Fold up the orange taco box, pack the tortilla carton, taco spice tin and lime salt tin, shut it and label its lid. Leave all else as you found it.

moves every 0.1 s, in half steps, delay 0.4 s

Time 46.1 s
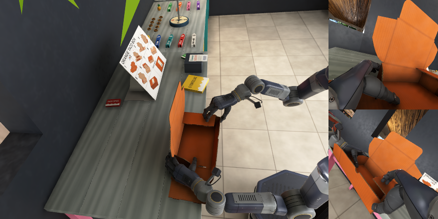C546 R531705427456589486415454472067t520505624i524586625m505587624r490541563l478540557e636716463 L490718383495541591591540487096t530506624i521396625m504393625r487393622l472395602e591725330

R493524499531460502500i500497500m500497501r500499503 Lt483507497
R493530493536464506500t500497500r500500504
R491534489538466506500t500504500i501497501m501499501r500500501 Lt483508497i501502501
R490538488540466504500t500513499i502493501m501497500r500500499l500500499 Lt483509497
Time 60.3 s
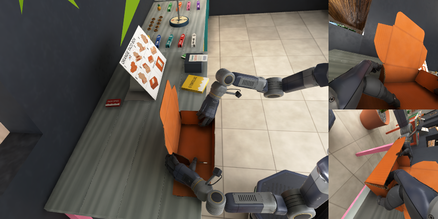C546 R518716438452583527480520404032t515527623i523575625m506574625r490540564l479539558e611700465 L490717384493540591590543488096t528511623i521395624m504393625r487393622l472395602e592725330

R500502503t500501500 Li500496499
hold
Li500499500
Li500501501
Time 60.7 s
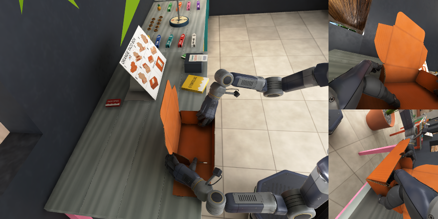C546 R517716438450582528485524404026t515531623i524574625m506570624r490541563l479539557e610700465 L490717383493540591590543488096t528512623i521396625m504393625r487393622l472395602e592725330

hold
Rt500502500i500495500
Rt500503499i500494499m500498500
Rt501504499i499493499m500497500r500500499l500501499
R500500503497502500500t501506499i499492499m500497500
R500498503t501506499i499492499m500497500 Lt484508496
R500496503496502502500t501508498i499491499m500496499r500500499l501500499
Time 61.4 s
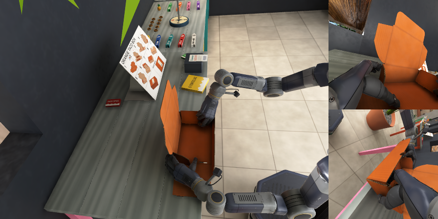C546 R517716438450582528485524404025t515531623i524573625m506570624r490541563l479539557e610699465 L490717383493540591590543488096t528511623i521394624m504393625r487393622l472395602e591725330

Rt501510497i499490498m500495498
Rt501511497i499490498
R502496504t501513496i499490498m499495499r500500498l500500499
Rt501514496i499490498
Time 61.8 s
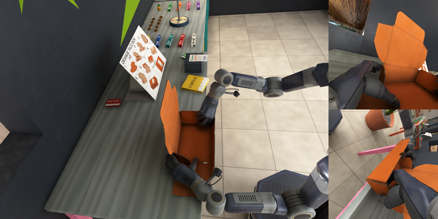C546 R517716438450582527485522404023t515532623i524572625m506568624r490541562l478540556e610700465 L490717383494540591590543488096t528511623i521394624m504393625r487393622l472395602e591725330

Rt501515495i499489498m500494499
Rt501516494i499489497m500494498l500500499 Lt484508496
Rt501518494i499488497m500493498r500500498
hold
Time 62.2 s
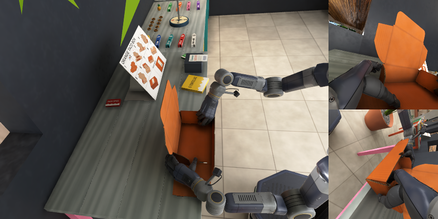C546 R517716438449582526484521404020t516533623i523570625m506566624r490542561l479540555e611700465 L490717383493540591590543488096t528512623i521394624m504393625r487393622l472395602e591725330

Rt501520493i499488497m500492497l500501499 L502506504
Rt501521492i499487497m500492497 L505498513
Rt501522491m500491496r500499498 L506502520t485508496
Rt501524491i498487497 L506516522
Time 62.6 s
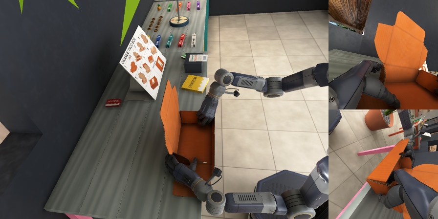C546 R517716438449582526484521404018t516534623i524568625m506565624r490543560l478540554e611700465 L490717383493540591590543488096t528512623i521394624m504393625r487393622l472395602e591725330

R501496499493500502500t501525490m499492497r500500498l500500499 L506522520
R501492499483500503500t501526489i498488496 L506522517
R503490500479500502500t502528488 Li500502501
R503490500480500504500t501530486m500493497r500499499
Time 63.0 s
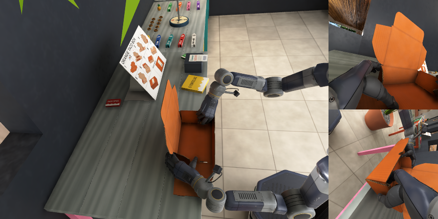C546 R517716439450582527484522404016t516534623i524566625m507563624r490543559l478541553e611700465 L490715386493540591589543488096t522515621i521394624m504393625r487393622l472395602e592725331

R503494500486500503500t501531486l501501499
R501494499492500503500t500531485i499490497r500499499 Li500504501
hold
Li501504501
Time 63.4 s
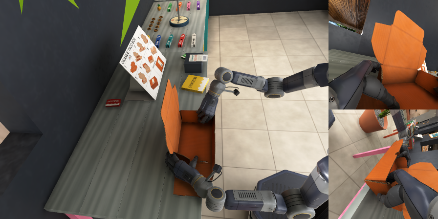C546 R518715439449584518484511402013t517534624i523563624m506561623r490544557l478541552e612701465 L491716386494540591590542487096t525516621i521392623m504393625r487393622l472395602e592725331

R501496496497500500500 Li501503501
L505518510
Rt499530485
L509516508499500499500t486504498i501504501
L514514508497500492500i501505502
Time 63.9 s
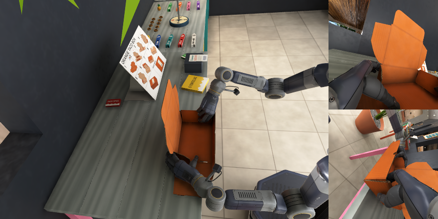C546 R518715439448584514483506402012t517534624i523563624m506560623r490544556l479542551e613702465 L491716387494540591590542487096t525516621i521394624m504393625r487393622l472395602e592725331

L516514506t487504497i501507502
R501496496 L514518508499500510500i500508502
Rt498527488i499492498m499495498 L512518508499500516500t489504497i500508502
R501496496500500500500t497525489i499494498 L509518508499502510500t487505497i501508502
R501498496503500500500t497523490m500496499 Li501508502
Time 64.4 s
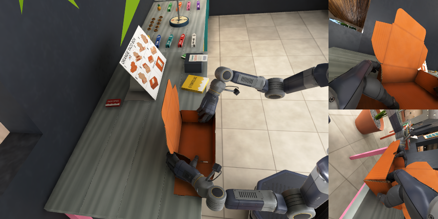C546 R518715439448584514483506402012t517534624i523562624m506560623r490544556l479542551e613702465 L491716387495541591592538487096t523515622i521395624m504393625r487393622l472395602e592725331

Rt497521491i499495498m500497499 Lt483507497i501509503
R500498497503498500500t496516493i500498499m500499500 Lt484507497i501510503
Rt495513495i500499500m500501500 Lt486506497
R498498496504500501500t498506498i500499500 Lt485505497
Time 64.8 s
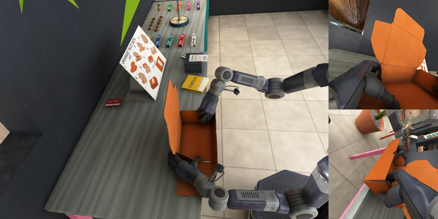C546 R518715440448584515483507402012t516535624i523562625m506561623r490544556l478542551e613702465 L493717386493540591590542488096t527515622i520398625m504393625r487393622l472395602e594726331

R500500497t501499500i500499500r500501500 Lt484504497
R500500497504500501500t501498500i500501500m500501500r500501500 Li502510502
R500500500506500500500t501500500i500500499m500500499 Lt483505497
R500506500511500497500t500499500i500501500m500501500 Lt483505497
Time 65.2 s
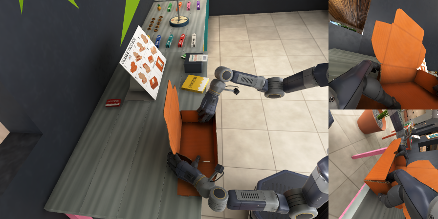C546 R518715440448584516484509402013t515535623i524564625m506562624r490543556l478542551e613701465 L492717386493540591590542489096t527517621i520398625m504393625r487393622l472395602e594726331

R501514499521500495500t500498500i500502500m500503500 Lt482505497
R501512499520500496500t500497500i499503500m500504501 Lt482505497i500506501
Lt481505497
Rm500499500 Lt481504497
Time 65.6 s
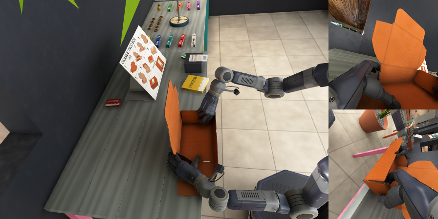C546 R518715440448583519484513402018t516531624i524566625m506563623r490544556l479542551e612701465 L493717386493539592590542489096t527516621i522401626m504393625r487393622l472395602e594726331

Lt480504497i499505501
R500502503t500499500i501503500m500502501r500499502l500499502 Lt480504497
R499504504493498502500t499502500i501501500m500501501r500497510l500497508e505500507 L506516508497502509500t479504497
R497508509482494502500t499507499i500498500m500499500r500497507l501498506 L506514508498502514500
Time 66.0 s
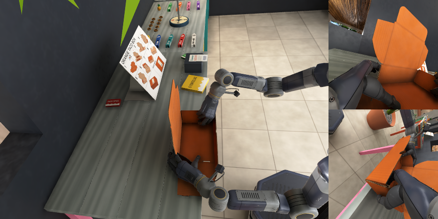C546 R518717439450582529485524404024t516529624i523570625m506567624r490544556l479542551e611700465 L493717386493539592590542489096t527516621i522404626m504393625r487393622l472395602e594726331

R498508511482494502500t500511497i499494499m500495498r500499502l501500501 L506514508498502514500t478503497
Rt501517495i499491499m500493498r500501498
Rt502522492i499491498m500492497
R500506506500500500500t503524491i499492498m499493498r500501498l500500498 Lt476504497i502502501
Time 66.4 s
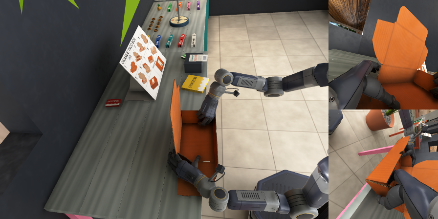C546 R518717439449582524486520403025t516529624i524572625m506567625r490541562l478540556e611700466 L493716386493539592589544489096t527515622i520405626m504393625r487393622l472395602e594726331

Rt503527489i499493498m499494497l500500498 Lt476503497
Rt504529488i499493498m499493497r500500498l500500498 Li502502501
Rt504528488l500501498 Li502502500
R501502501t504530487i500492498m500492497r500499499l500501498 Lt474502497i502501500
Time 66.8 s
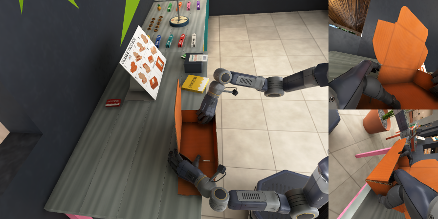C546 R517717440448583520488516402016t515532623i523564624m506561623r490544562l479540555e612700466 L493716387492538592588546488096t527515622i520406627m504393625r487393622l472395602e595726331

R500498500492500500500r500499499
R500492500489500500500l500501499 Li501502501
R500492500489500500500 L500516506t474502496i501502501
R500492500r500499499 Li501501500
